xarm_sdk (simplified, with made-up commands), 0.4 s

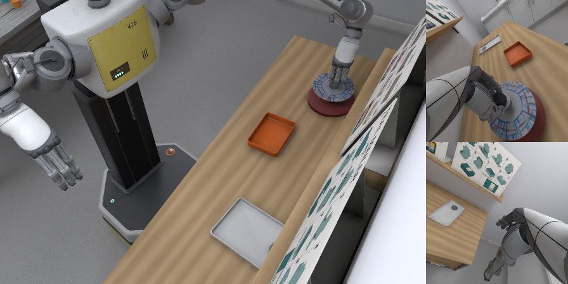R 444 -409 496, 0 0 -100, 100 0 0, 104, tips 9 -10 133, 25 112 135, 7 113 135, -11 113 131. L 578 544 125, -1 1 -100, -32 95 1, 28, tips 15 -29 134, 25 -74 136, 7 -73 135, -11 -68 132. Base. Camera 1070 -522 1187, -46 41 -78, 73 68 -7
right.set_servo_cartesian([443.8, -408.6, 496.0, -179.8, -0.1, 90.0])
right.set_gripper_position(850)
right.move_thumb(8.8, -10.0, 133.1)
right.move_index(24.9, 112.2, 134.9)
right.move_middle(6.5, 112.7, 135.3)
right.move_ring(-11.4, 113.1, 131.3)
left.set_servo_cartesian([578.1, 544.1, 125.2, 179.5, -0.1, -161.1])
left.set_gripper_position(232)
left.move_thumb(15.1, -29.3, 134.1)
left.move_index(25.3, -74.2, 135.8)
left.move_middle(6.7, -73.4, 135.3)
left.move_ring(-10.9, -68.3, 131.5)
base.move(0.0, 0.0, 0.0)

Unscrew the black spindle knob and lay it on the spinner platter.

right.set_servo_cartesian([442.8, -408.9, 496.0, -179.8, -0.1, 90.0])
left.set_servo_cartesian([576.0, 544.6, 125.2, 179.5, 0.3, -118.7])
left.set_gripper_position(85)
left.move_thumb(18.3, -61.5, 120.8)
left.move_index(22.4, -51.3, 128.8)
left.move_middle(5.7, -62.4, 131.3)
left.move_ring(-11.0, -65.6, 131.5)
base.move(0.1, 0.0, 0.0)
